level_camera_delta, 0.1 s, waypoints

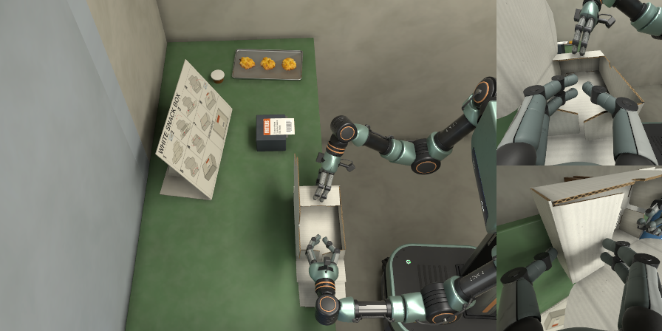R 150 1509 888, -33 80 -50, -2 -54 -84, 66, tips 0 -42 145, 12 42 147, -12 41 146. L 144 1507 702, 1 14 99, 99 13 -3, 6, tips 0 13 144, 12 -10 145, -12 -9 145. Base. Camera 2368, -5 83 55, 100 6 0

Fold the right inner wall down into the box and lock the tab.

R494512498515494488491t500506500i500496500m500495500 L501505500500500499499t500499500i500501500m500499501 B500500500
